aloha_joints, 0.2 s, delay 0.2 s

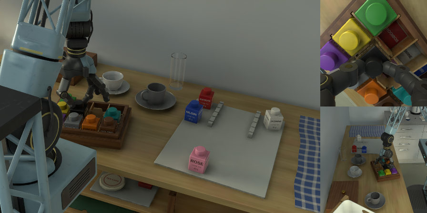R joints 3 27 26 129 -23 29 69, 521 167 107, -1 0 -100, 88 -47 -1, 26, tips 0 -25 175, 30 95 176, 0 24 177, -30 95 176. Torso joints 582. Base. Camera -494 -529 849, 79 31 -53, 40 -91 7
[0.044, 0.469, 0.446, 2.250, -0.403, 0.501, 1.209, 0.17, 0.000, -0.025, 0.175, 0.030, 0.095, 0.176, 0.000, 0.024, 0.177, -0.030, 0.095, 0.176, 0.582, 0.000, 0.000, 0.000]

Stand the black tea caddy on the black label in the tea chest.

[0.039, 0.499, 0.441, 2.255, -0.454, 0.471, 1.255, 0.07, 0.000, -0.015, 0.172, 0.030, 0.095, 0.176, 0.000, 0.007, 0.172, -0.030, 0.095, 0.176, 0.583, 0.000, 0.000, 0.000]
